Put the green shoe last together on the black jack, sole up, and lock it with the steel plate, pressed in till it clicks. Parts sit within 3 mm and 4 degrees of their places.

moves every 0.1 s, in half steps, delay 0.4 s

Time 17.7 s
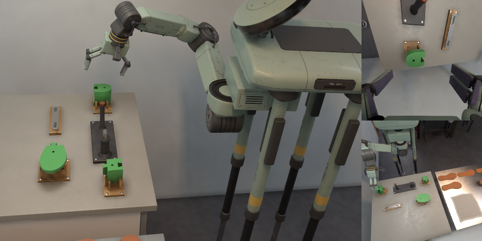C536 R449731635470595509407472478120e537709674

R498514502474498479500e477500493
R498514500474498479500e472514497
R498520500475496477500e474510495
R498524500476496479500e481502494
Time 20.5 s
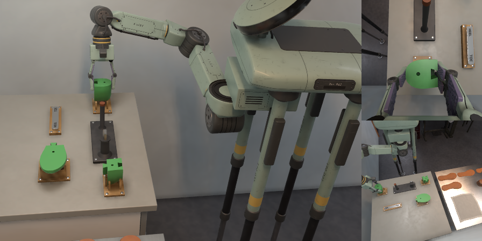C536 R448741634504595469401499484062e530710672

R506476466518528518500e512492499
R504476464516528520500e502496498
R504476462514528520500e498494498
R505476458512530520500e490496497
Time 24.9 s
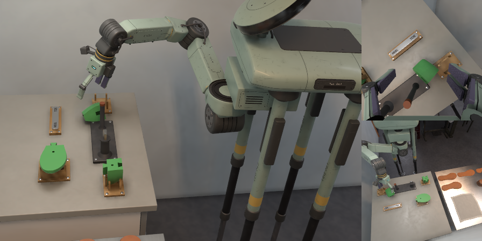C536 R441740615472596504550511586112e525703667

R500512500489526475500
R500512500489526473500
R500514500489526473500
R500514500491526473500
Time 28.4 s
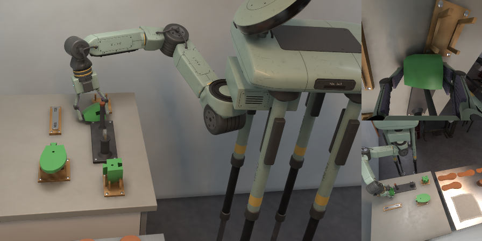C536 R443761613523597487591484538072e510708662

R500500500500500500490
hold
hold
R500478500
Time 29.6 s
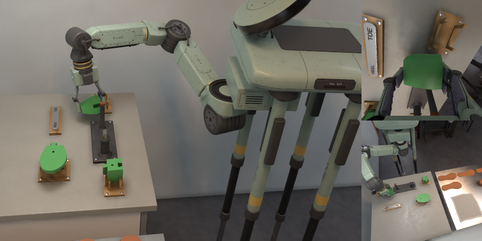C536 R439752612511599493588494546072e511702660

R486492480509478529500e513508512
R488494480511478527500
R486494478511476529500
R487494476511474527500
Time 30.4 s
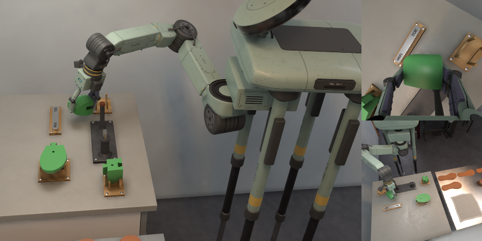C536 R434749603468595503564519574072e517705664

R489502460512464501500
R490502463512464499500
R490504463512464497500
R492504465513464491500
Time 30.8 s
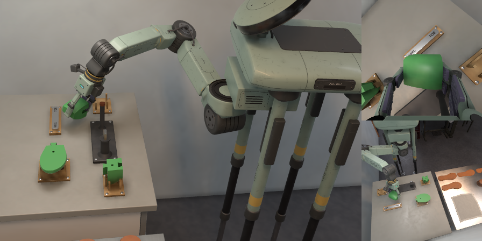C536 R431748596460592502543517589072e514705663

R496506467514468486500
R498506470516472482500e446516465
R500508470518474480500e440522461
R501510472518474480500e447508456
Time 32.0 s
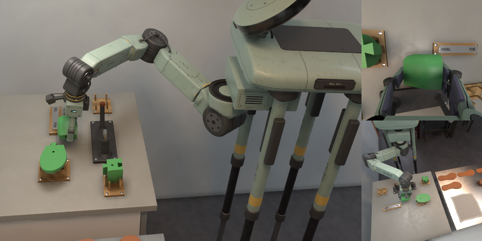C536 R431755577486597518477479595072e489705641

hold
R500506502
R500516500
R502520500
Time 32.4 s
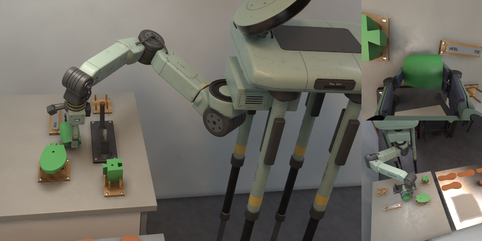C536 R432757575488597522471475592072e487705638

R502516500
R500514500
R498512500
R500508500
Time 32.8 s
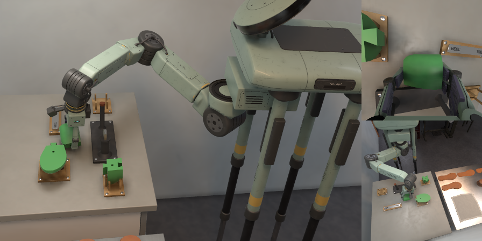C536 R432760575487597522471475592072e487706639

hold
hold
hold
R500502500500500500536
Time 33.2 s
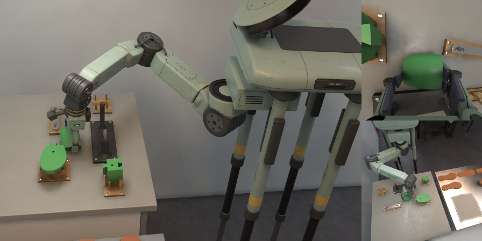C536 R432762575487597522471475593072e487707639

hold
hold
hold
hold
hold
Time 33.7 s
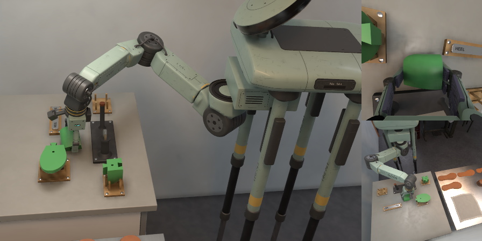C536 R433762575487597522471475593073e487707639

hold
hold
R500494498
R500484498
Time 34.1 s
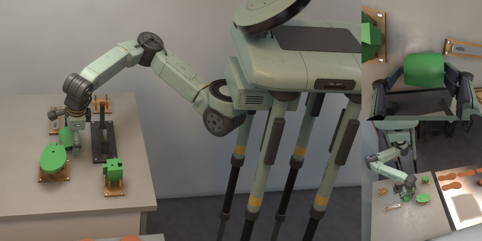C536 R433763575487597522471475593104e487707639

R503464494
R505440491
R507442489
R505468495
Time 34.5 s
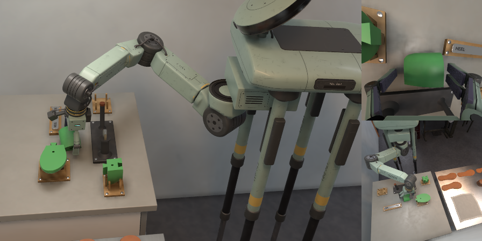C536 R433762575487597522471475593108e487707639

hold
hold
hold
R498490502490510503495
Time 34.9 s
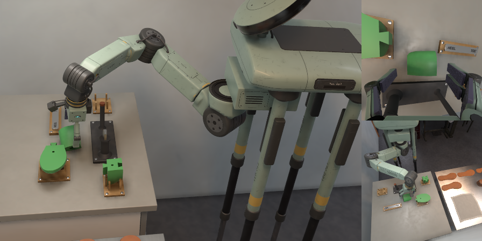C536 R434751573487597522471475593108e488702637

R496482502481518508500
R496480504477524511500
R496484504474526513500
R495488505474526513500
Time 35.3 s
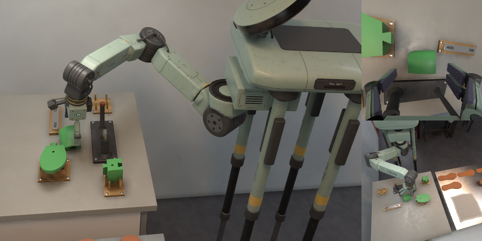C536 R434751573487597521472476593108e488702638

R493490507478526516500
R491490509480528518500
R493492509482528518500
R491492511484530518500
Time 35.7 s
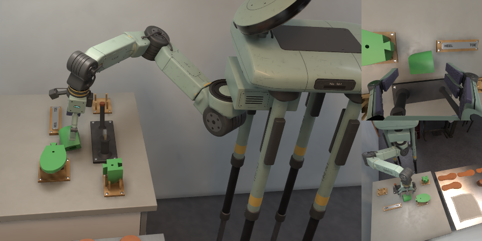C536 R433747574481598507490492599103e493704645

R491492511484530518500e521510525
R488494513486532514500
R490496515487534511500
R488496515487536507500
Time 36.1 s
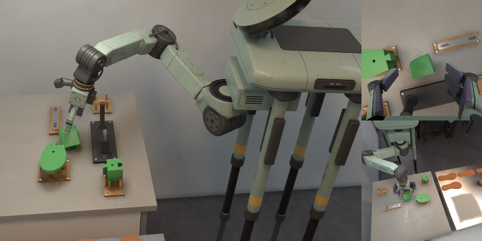C536 R431745576470595497511506599103e499705652

R490496515486536502500
R490498517486534500500
R490500517486534498500
R488502515484534496500
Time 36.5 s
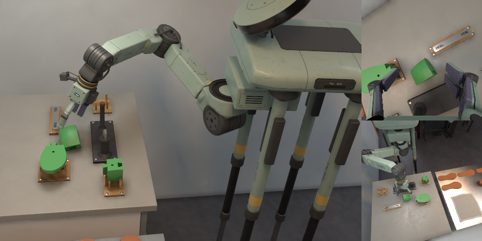C536 R429744579460592496534519592103e502706655

R490504515483534492500
R492506513482530486500
R495506509482524480500
R495506507481520476500
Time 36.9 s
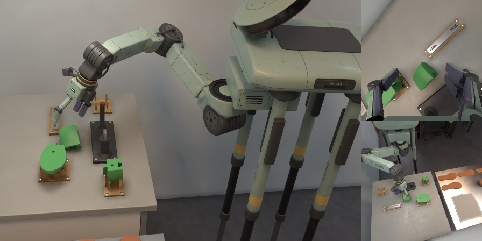C536 R426743582459591497556527578103e503705656

R495506505479518473500
R497506506479518471500
R497506506479516471500
R500508504481514472500
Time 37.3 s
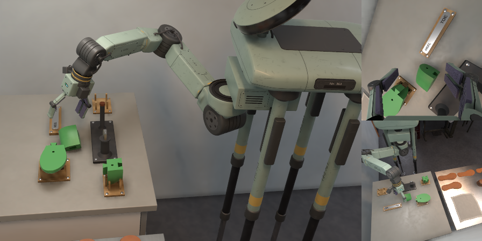C536 R425744585470595492574529561103e501708655

R500508502481514472500
R500508502479514471500
R500508502479514469500
R500508502481512470500
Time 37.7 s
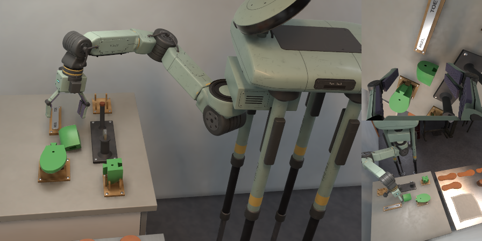C536 R424746586488597480586520547103e497712654

R500508500481512470500
R500508498481512470500
R500508498481512470500
R502512496481512470500
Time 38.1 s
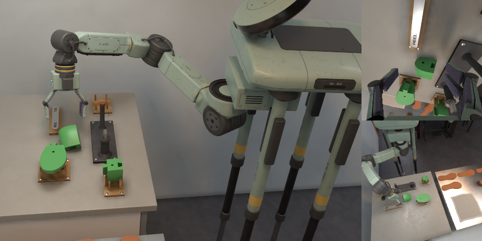C536 R424747586507594466593506535103e493717652

R502516496483510472500
R502512496490506481500
hold
hold
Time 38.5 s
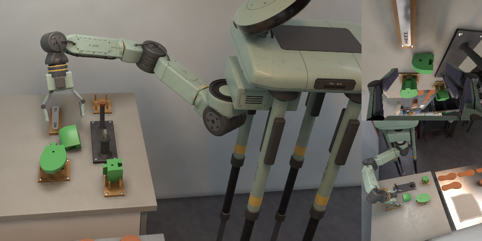C536 R424749586524585453595488527103e489723649

hold
R503516492500500498500
R508532485
R510540481
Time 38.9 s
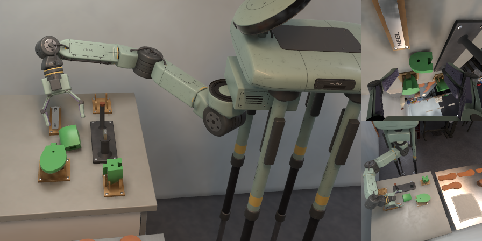C536 R425751585531578447595479525103e488725648

R510536483
R508528487
R505520491
R505512495
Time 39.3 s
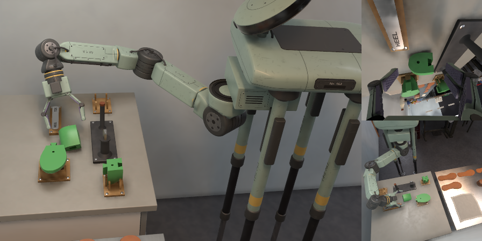C536 R426755583532578447594478525103e488728649

R502504498
hold
hold
R500500500500500500460
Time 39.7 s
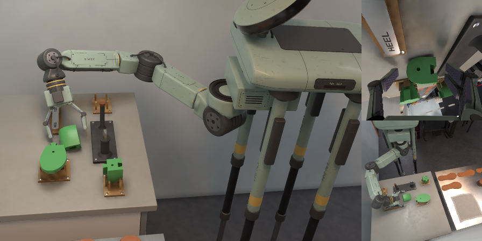C536 R427761581532578447594478525103e489731650

R500500500500500500460
R500500500500500500460
R500500500500500500460
R500500500500500500460
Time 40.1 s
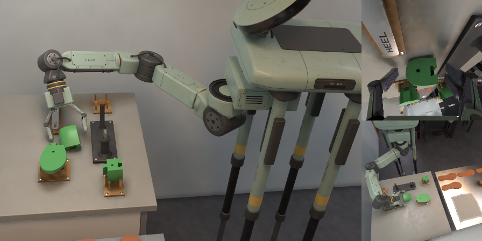C536 R428761581532578447594478525102e489731650

R500500500500500500460
R500500500500500500460
R500500500500500500460
R500500500500500500490
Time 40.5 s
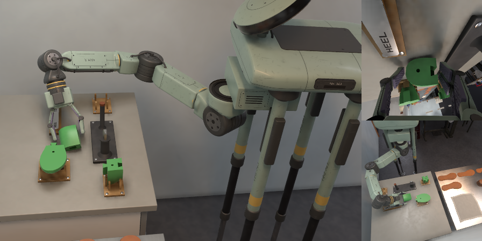C536 R428761581532578447594478525071e489731650

R500500500500500500490
R500500500500500500490
hold
hold
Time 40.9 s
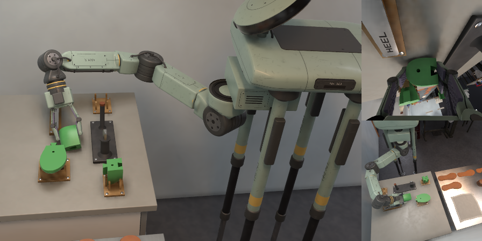C536 R428761581532578447594478525062e489731650

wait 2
R500478500e496496496
R500454500502498502500
R500442498505496511500
R502446498510494521500
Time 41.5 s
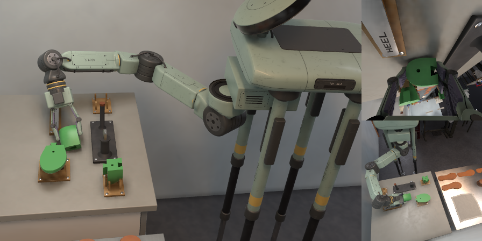C536 R428761581532578447594478525062e489731650

R502460500511494529500
R504470498512492534500
R504480498514490534500
R504482498516490534500
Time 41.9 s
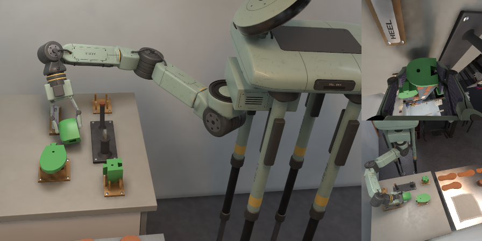C536 R428751580527583451595484526062e489725649

R504482498518490534500
R504480498518490532500
R506480497518488532500
R506482497521486531500
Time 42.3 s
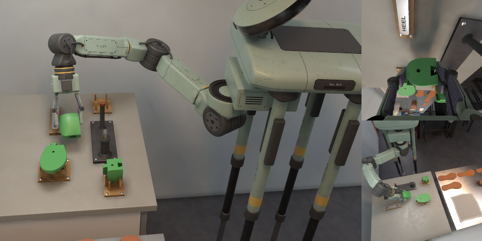C536 R428746580508592461595506532062e495717653

R508482497521486531500
R509480495521486529500
R511478495523486529500e516472502
R513478493525484525500e510476499
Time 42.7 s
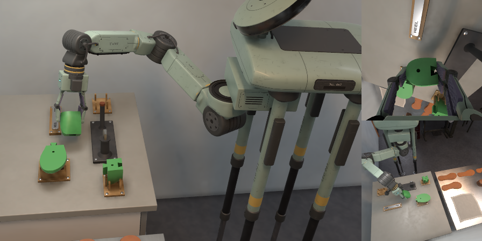C536 R430742580488596474588523542062e500711655

R515476492525480523500e500490496
R519476492524476519500e496500496
R523472489521472512500e498496496
R528470485517466506500
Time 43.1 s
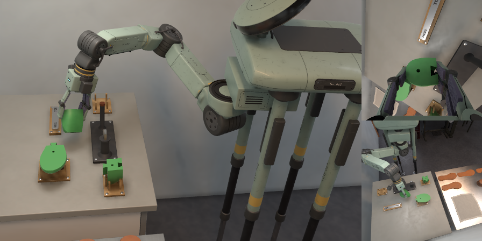C536 R432738578470594488577532556062e503705655

R530470483516464502500
R532472482514464502500
R534472482512462499500
R534474482512462499500
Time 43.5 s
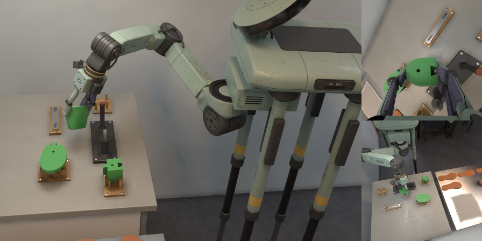C536 R436732576461592495560529575062e503703654

R535474480508462501500
R535478480506462503500
R535480480505464507500
R535482480504464515500
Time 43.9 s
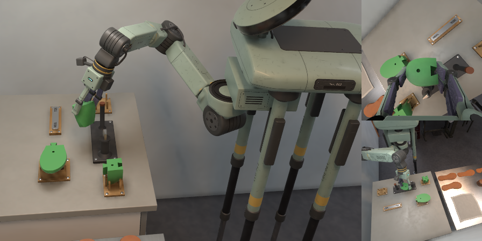C536 R444727572462592493536521591062e503701653

R532484482508468519500
R530488483509472523500
R530490483513474528500
R528496483515478528500
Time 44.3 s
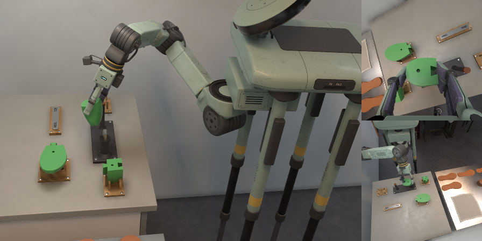C536 R451722568459590487509518598062e504703655

R528506485515482526500
R528516485514486522500e502500502
R517514490509492513500
hold
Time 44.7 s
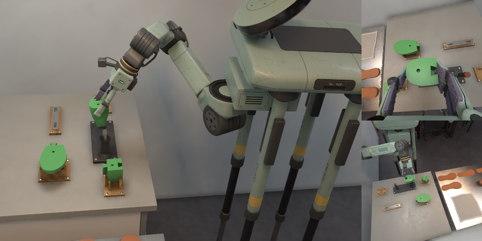C536 R457720565445582486487509599062e506702657

hold
hold
R500510500498500500500
R500520500498500502500
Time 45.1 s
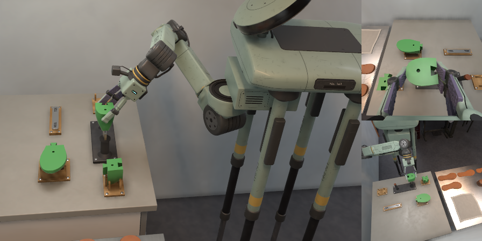C536 R461723563437577487480500598062e507702657

R500520500
R500518500
R500516500
R500518500
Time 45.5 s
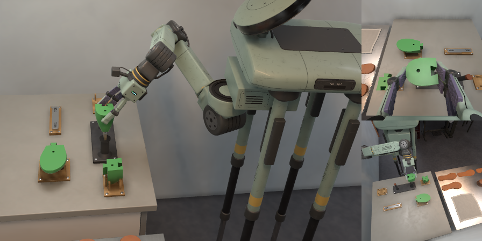C536 R461725563437576486480501598062e507703657

R500526500
R500536500
R498548500
R498556502
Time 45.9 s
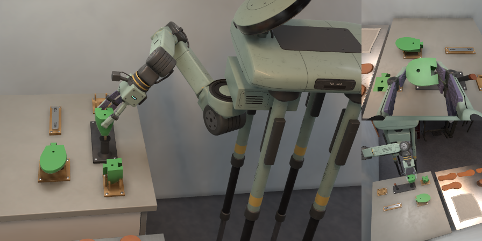C536 R461727562436576486480501598062e507704658

R498552502
hold
hold
hold
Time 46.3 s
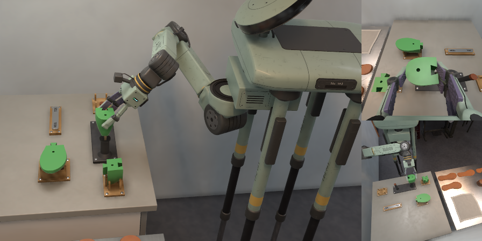C536 R462731563435575486480500598062e507706659

R496502500
R496504500
hold
hold
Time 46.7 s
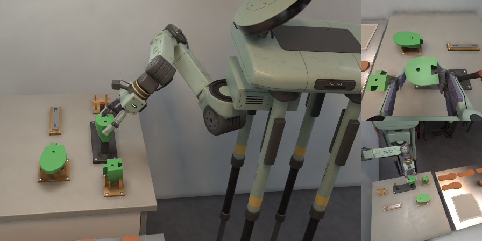C536 R461735563437577486480501598062e506707659

hold
R496500500500500502540
R496498500500500502540
R498498500500500502540
R502494500500500500540
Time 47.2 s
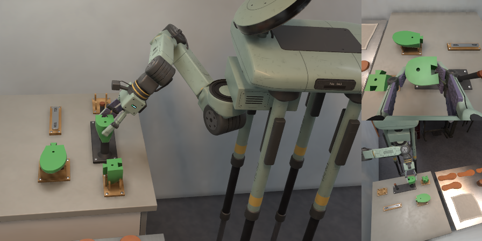C536 R461735563437577486480501598062e506707659

R504478500500500500538
R506464499500500496500
R515454494502500486500
R524452487503498474500
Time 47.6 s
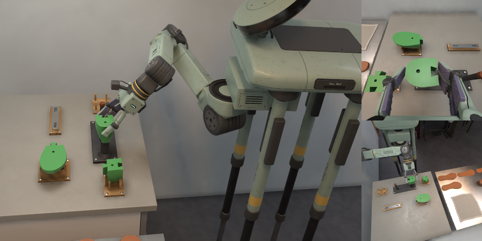C536 R461735563437576486480501598082e506707659

R531458473504496466500
R535468460502496464500
R539484440498494470500
R541500424495494475500
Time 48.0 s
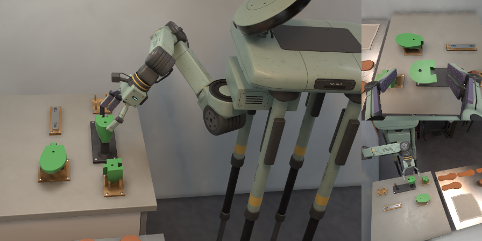C536 R464726561445582487480502598112e505702656

R534524415494494485500e443502439
R524546416e433522438
R506570428503498508500e437526436
R495582443510500517500e447520435
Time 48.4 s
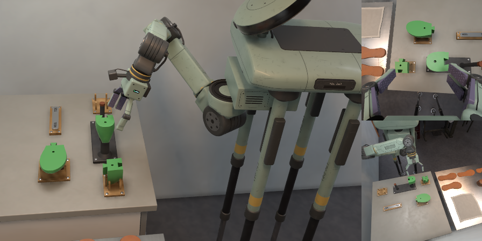C536 R473722549466593485477508597112e498694644

R486580462510500515500e463516451
R484568480507500509500e479512473
R489540495504500504500
hold
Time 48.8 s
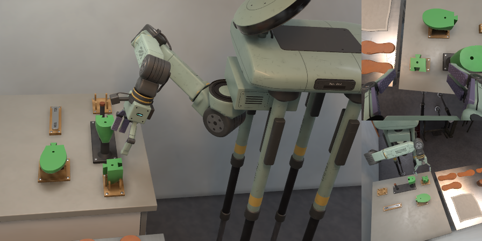C536 R475735534463592486475505597112e485698630

hold
R500500500
R498504500500500500460
R498518502500500500460
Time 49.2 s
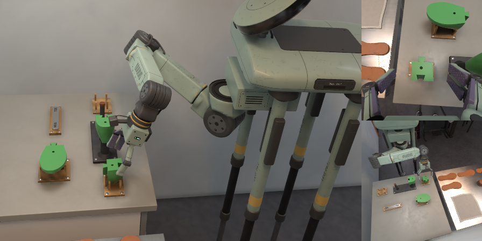C536 R473744531459591489475500597112e483700626

R500532502500500500460
R500532502500500500460
R500522500500500500460
R500510500500500500460
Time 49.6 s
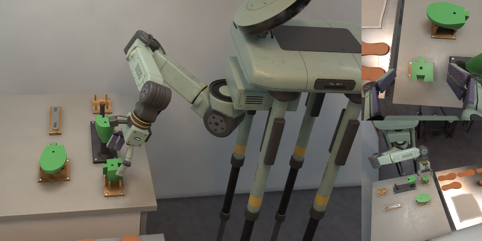C536 R473746531459591489475500597105e483700627

R500504500500500500460
R500500500500500500460
R500500500500500500460
R500500500500500500490
